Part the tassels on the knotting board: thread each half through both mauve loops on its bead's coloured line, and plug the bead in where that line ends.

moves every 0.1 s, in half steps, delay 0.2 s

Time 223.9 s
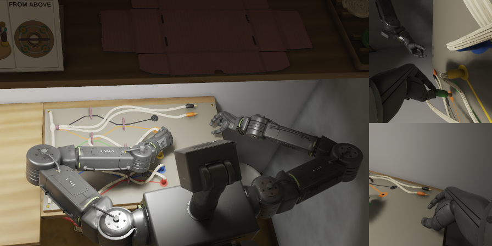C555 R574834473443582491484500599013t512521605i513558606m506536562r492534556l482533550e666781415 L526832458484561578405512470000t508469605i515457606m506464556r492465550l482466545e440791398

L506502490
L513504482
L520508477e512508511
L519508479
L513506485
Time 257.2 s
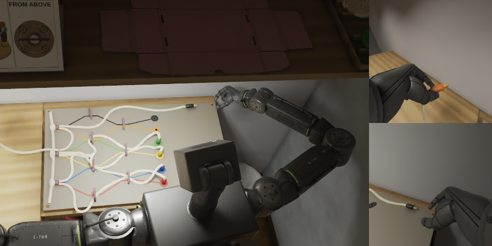C555 R574825493443582491484500599013t513521605i512558606m505537562r492534555l482533550e659776426 L384801443521578559595500467005t514472605i514449606m506462552r492464547l482465543e421778337

R390488426e460492546 L543620506493520505500
R389486425 L575600510496532502500
R388488427 L593580514499540502500t501493498i501508498e499508502
R385490432 L599560515499546502500i500506498m500501501r500501501e497504505
R382494437 L599542515500550500500i500508498m500501502l501500501e498502508
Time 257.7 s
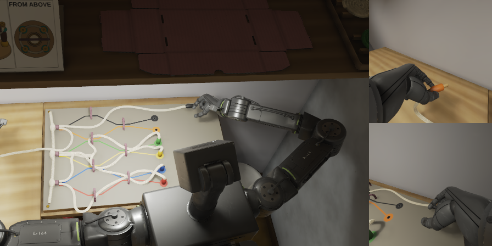C555 R552822479444582491484500599013t513521605i512558606m505537562r492534555l482533550e651775435 L392825444527582551589500454005t514473605i514449606m506462552r492464547l482465543e421781338

R379498445 L597530516500550500500t501491497i501509497
R376502450 L594520517500550500500t500490497i501510497m499500500
R374506458e375512565 L594512517500550500500t500489497i502511496m500499499r500499499l500500499
R373510464e371510557 L592508516500550500500
R372514470e362512548 L592504516500550500500
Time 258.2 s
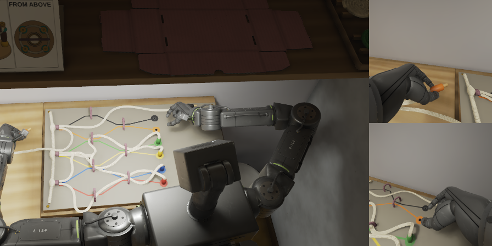C555 R527822468444582491484500599013t513521605i512558606m505537562r492534555l482533550e630776449 L412832448542582539568500427004t514473605i513449606m505462553r492464548l482465544e421782340

R370516474e361514538 L592504516501550498500
R371518477e362518527 L594506517501550498500
R374522479e365522515 L594510517500548500500e501516526
R385526480e377526506 L591512515500544500500e501518542
R397530483e389528497 L584514514500538500500e501512542
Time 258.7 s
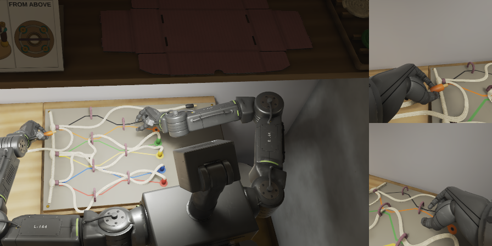C555 R500826463444582491484500599013t513521605i512558606m505537562r492534555l482533550e602778456 L430834451553582523539500408005t514473605i513449605m506462553r492464547l482465543e420785346

R409536482e399534491 L578518512500530500500t501492497i501507498
R417540485e408530487 L574524512500522500500t500495498i500504499m500501501r500501501l500500501
R426540488 L567528511500516500500m500501502r500501502l500501502
R437536489 L558530508500512500500m500501503
R460524493 L541520505r500501502l501501502
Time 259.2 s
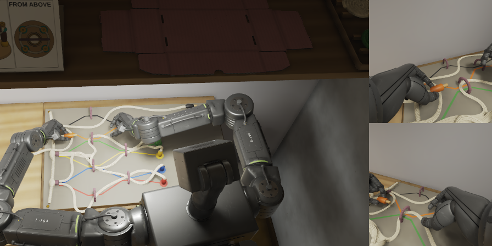C555 R480833459444582491484500599013t513521605i512558606m505537562r492534555l482533550e582784454 L446838454556582511519500402005t514473604i513449605m506463554r492464548l482465544e421787353

R481512496
R496504500
L505498499
hold
hold
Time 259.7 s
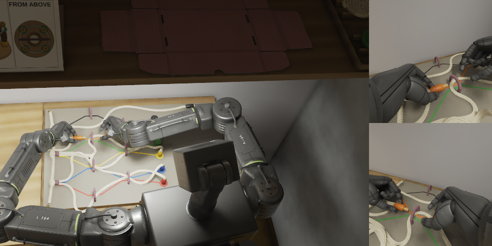C555 R474837458443582491484500599013t513521605i512558606m505537562r492534555l482533550e577787453 L451841454557582509516500401005t514473604i513449605m506463556r492465550l482466545e421789355

hold
L503498499
R507498500 L504498500
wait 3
R503498499
hold
